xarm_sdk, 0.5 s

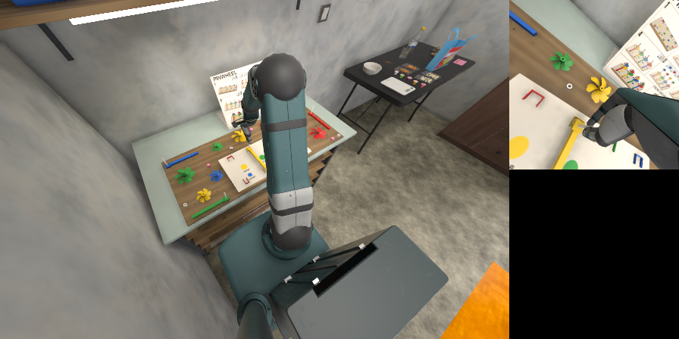R 540 -135 102, -39 0 -92, 92 -12 -38, 0, tips 16 37 124, 16 55 126, 6 44 67. Base. Camera 1 138 752, 48 -27 -84, -49 -87 0
arm.set_servo_cartesian([539.7, -135.4, 101.9, -157.5, 2.8, 83.8])
arm.set_gripper_position(0)
arm.move_thumb(16.1, 36.7, 124.0)
arm.move_index(16.5, 55.2, 125.6)
arm.move_middle(6.4, 44.1, 66.6)
base.move(0.0, 0.0, 0.0)

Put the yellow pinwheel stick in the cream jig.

arm.set_servo_cartesian([542.4, -131.1, 95.1, -157.4, 2.7, 84.3])
arm.move_thumb(16.4, 40.8, 122.8)
arm.move_index(17.1, 51.4, 124.3)
arm.move_middle(6.4, 44.0, 67.0)
